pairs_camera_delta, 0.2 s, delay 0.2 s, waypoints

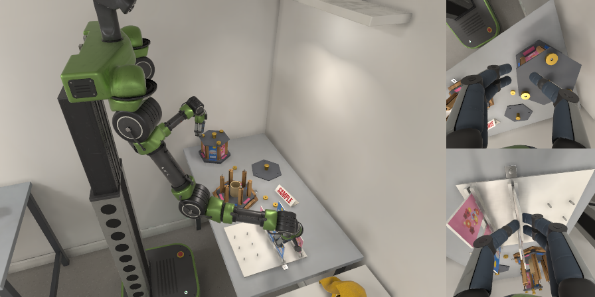R 253 405 1226, -19 64 75, -94 12 -33, 0, tips 0 -9 146, 12 8 147, -12 8 147. L -134 -95 1710, -1 80 60, 27 -58 77, 29, tips 0 24 145, 12 -23 147, -12 -23 147. Base. Camera 2020, 1 -80 -60

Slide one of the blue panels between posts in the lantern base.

R: position x=+0 y=+0 z=+0 grip=-1 thumb thumb_x=+0 thumb_y=+20 thumb_z=-12 index index_x=+0 index_y=-16 index_z=-8 middle middle_x=+0 middle_y=-16 middle_z=-8 | L: position x=+0 y=+0 z=+1 rotation rx=-0.4 ry=+0.6 rz=-0.1 thumb thumb_x=+0 thumb_y=-1 thumb_z=+0 index index_x=+0 index_y=+1 index_z=+0 middle middle_x=+0 middle_y=+0 middle_z=+0 | base forward=+0 left=+0 turn_left=+0.0
